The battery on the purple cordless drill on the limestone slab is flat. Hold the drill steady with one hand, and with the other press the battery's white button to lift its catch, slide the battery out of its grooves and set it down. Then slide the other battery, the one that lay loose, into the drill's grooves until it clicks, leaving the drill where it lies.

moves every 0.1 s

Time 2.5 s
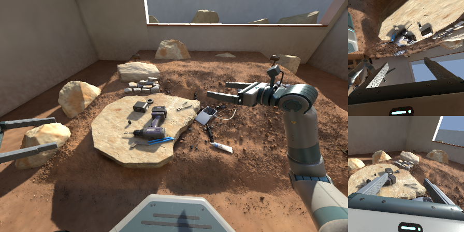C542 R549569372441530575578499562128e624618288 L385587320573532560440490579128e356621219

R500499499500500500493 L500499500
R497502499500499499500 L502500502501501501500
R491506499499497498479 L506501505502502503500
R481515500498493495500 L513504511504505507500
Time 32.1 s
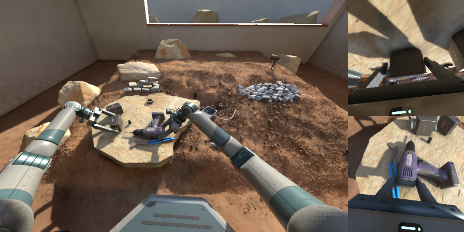C543 R476649369439579507503494600067e577623311 L402650387571568516478500598128e366606292

L497502499495500524500
R500498499501499500500 L496501499496500524500
L496501499496500523500
L496501498495500523500
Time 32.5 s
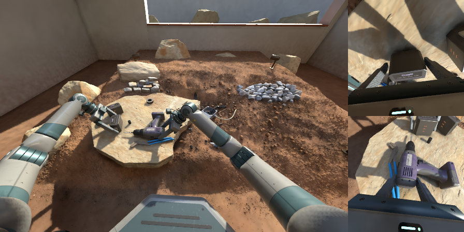C543 R476649369439579507503494600067e577623311 L400651387549587511478500598128e365601295

L496500499495500523500
L496500499495500524500
L496500499495500524500
L495500499495500523500
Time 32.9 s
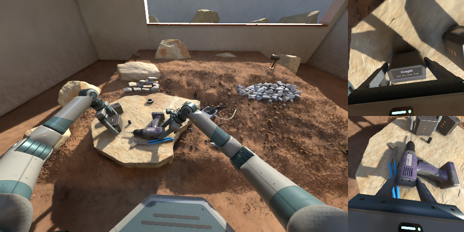C543 R476649369439579507503494600067e577623311 L399652387522597505478500598128e367597301

L495499499495500523500
L496499499495500523500
L496499498495500524500
L496499498495500524500
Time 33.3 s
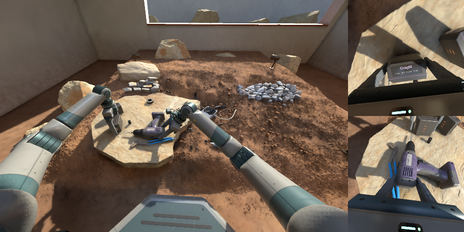C543 R476649369439579507503494600067e577623311 L397652386494600498478500598128e373595308

L495498498495500524500
L496498499495500523500e522490521
L496497499495500522500e521486521
L496497499496500521500e520484521
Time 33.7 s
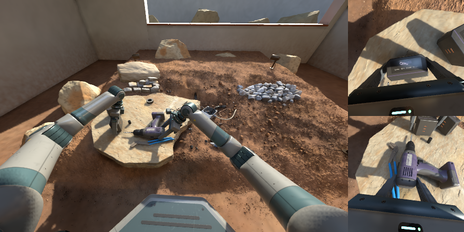C543 R476649369439579507503494600067e577623311 L396652386470595493478501597128e380592315

L497497499497500517500e517488516
L498497499498500512500
L499497499
hold
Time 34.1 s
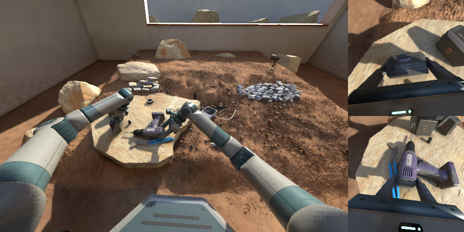C543 R475649369439579507503494600067e577623311 L395652385452587489478500597128e385589319

hold
L500498500500500500460
L500498500500500500460
L500499500500500500460
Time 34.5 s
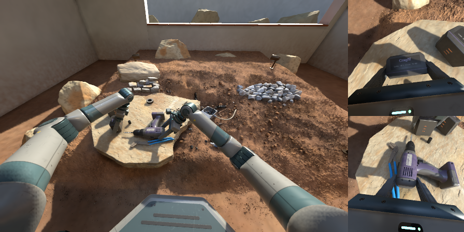C543 R475649369439579507503494600067e577623311 L395652386452587489478500597106e385589319

L500499500500500500490
L500499500500500500490
L500499500500500500490
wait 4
L501496500500503501500e498493501
L501493501500507501500e495489501
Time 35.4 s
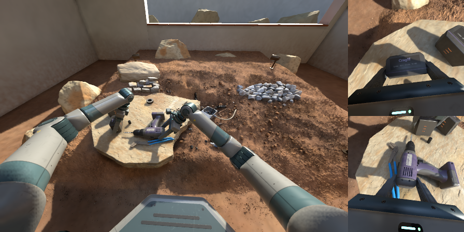C543 R475649369439579507503494600067e577623311 L395652386451587490480500598106e385588320

L504488503501512500500e491484500
L508482507502517500500e490484499
L512480511502520500500
L516481513501522500500
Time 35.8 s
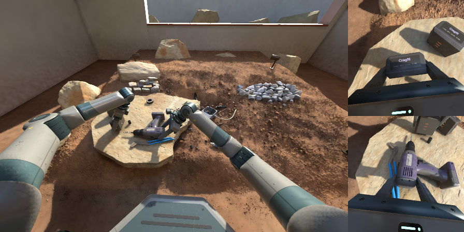C543 R476649369439579507503494600067e577623311 L397647388450587502500498600106e381583319

L518482515501523500500
L519483516502523500500
L519486516502523501500
L521489517502523501500
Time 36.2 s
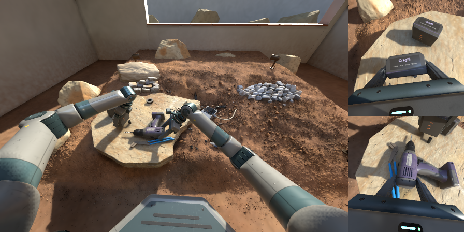C543 R476649369439579507503494600067e577623311 L403643393452586515525497597106e380580319

L523492518502523501500
L525494520502523500500
L526495520502523500500e503496503
L527496520502523500500
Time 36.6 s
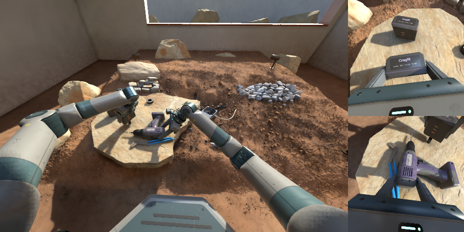C543 R476649369439579507503494600067e577623311 L412642401459586531555495584106e380579319

L527496520502523500500
L527496520502523500500
L527496520502524500500
L527496519502524500500
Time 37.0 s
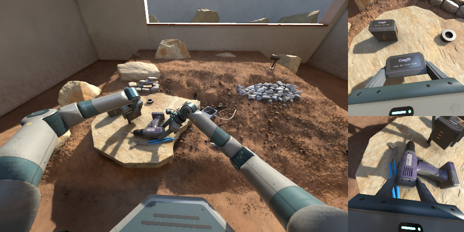C543 R476650369439579507503494600067e577623311 L422642409470585544576494564106e381579320

L527496519502523500500
L527497519502523500500
L528499520502523500500
L528501519502523501500
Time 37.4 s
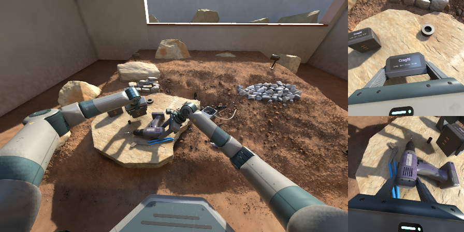C543 R475650369439579507503494600067e577623311 L431643416484584552591493540106e382579321

R500498499502499500500 L528503519502523501500
R500498499503499500500 L528504519502523500500
L529504519502523500500
R501498500503499500500 L531504518502521500500
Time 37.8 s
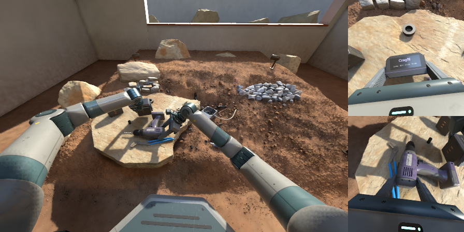C543 R475649369439579508503492600067e577623310 L441645423498583556599494512106e385580322

L536504514502517500500
L541503508502513500500e522504511
R500498499502499500500 L547502501e527505513
L549501496e530504514
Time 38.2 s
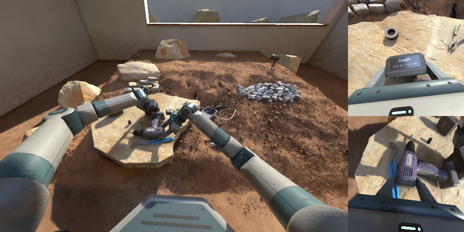C543 R475650369439579508503491600067e577623310 L456648426507582557600494498106e392582326

L546502493500501500500
L540501493
L529499494
L518498496
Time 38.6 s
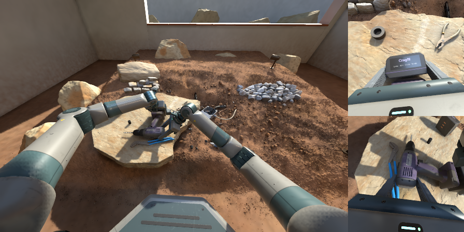C542 R479645370439579509503491600067e580619310 L472645425507582557600494496106e404579331

L508497497
L504497498
hold
hold
hold
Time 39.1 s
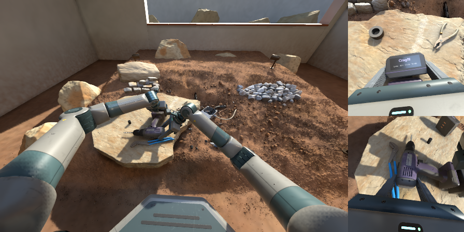C543 R475649369439579509503491600067e577623310 L470649424507582557600493497106e402584330

L499497497500501500500
L499498495
L498498493500501501500
L499498491499501501500
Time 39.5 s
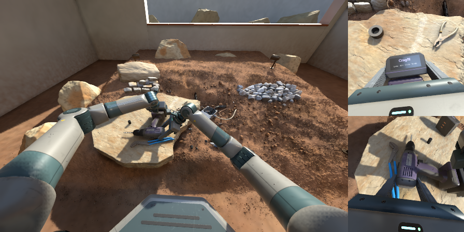C543 R475649369439579509503491600067e577623310 L470649422507582556600494496106e401584329

L499498489
L499498487
L500498488
R501498503
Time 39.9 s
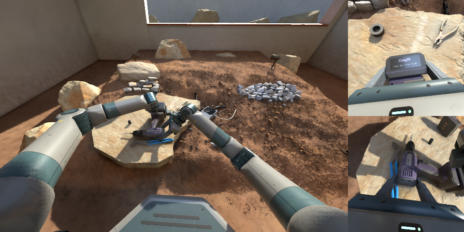C543 R475649368439579508501491600067e577623310 L469649420507582556600494496106e399584329

L503498496
L503497502
L504496506500501500500
L503495509
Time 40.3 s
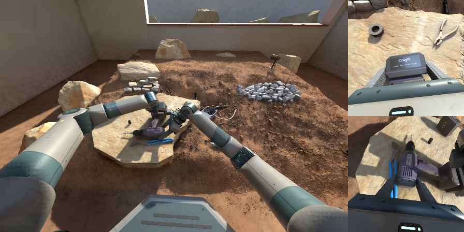C543 R475649369439579508502492600067e577623310 L469650421507583556600494496106e400584329

hold
hold
L499495503
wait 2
R499497497500499501500 L500496502
R499497497499499501500 L500497501
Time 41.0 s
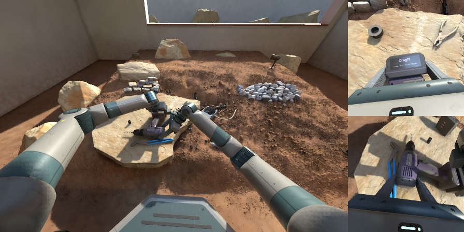C543 R476649370439579508503491600067e577623311 L470650422507583556600494495106e401584329

R499497497498499501500 L500498499499500500500
R500498497497499501500 L499499498499500500500
L499499497499500500500
R500498498498500501531 L500500498499500500522e501497501
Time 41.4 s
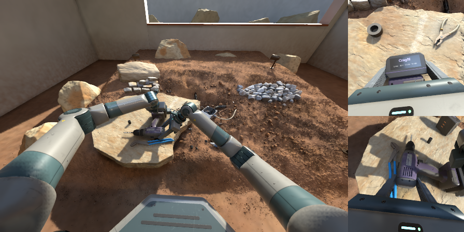C543 R475649369439579507502493600067e577622311 L470651422507584554600494496106e402584329

Le502497502
R500498499499500500500
hold
hold
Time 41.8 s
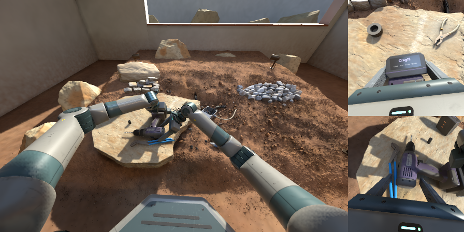C542 R479645370439579507503494600098e580618311 L474646423508584554600494495106e405579331

hold
hold
L500499499
R501498499 L500498499
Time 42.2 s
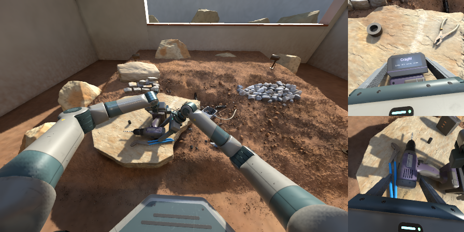C542 R479645370439579506503494600098e580618311 L474646423508584554600494495128e405579331

R503495499 L499492497
R506490499 L499484494
R512481499 L498471490
R518472498 L497460486
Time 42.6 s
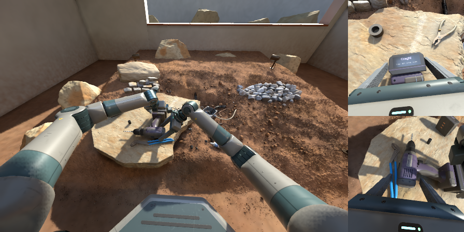C542 R480643370439579507503494600098e581617312 L474643421508584554600494494128e403577331

R524464497 L497451485
R525459497 L497448486
R525456497 L494447494e492472502
R522458497 L492448502e495470503
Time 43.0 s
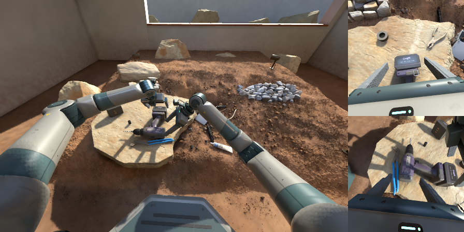C542 R489629369438579507504494600098e588612314 L472625417508584554600494495128e398569331

R518466498 L492456507
R512476498 L493469508
R506487499 L496483506
hold
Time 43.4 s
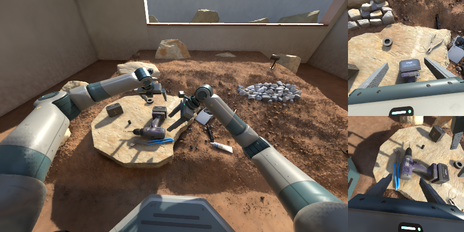C542 R494619368438579507503494600098e592607316 L470613419508584554600494495128e397562332

hold
hold
hold
hold
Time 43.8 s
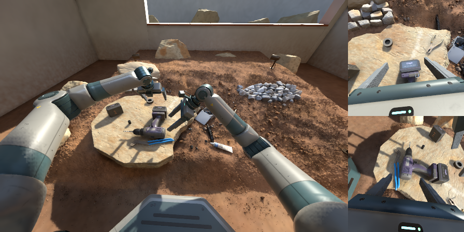C542 R494619368439579506503494600098e592607316 L470612419508584554600494495128e397562332

hold
hold
hold
hold
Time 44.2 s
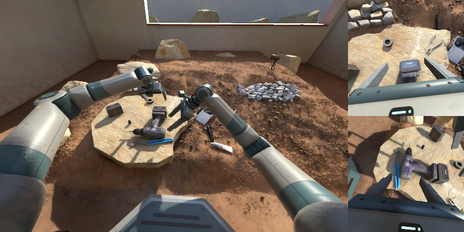C542 R494619368439579506503494600098e592607316 L470612419508584554600494495128e397562332

done
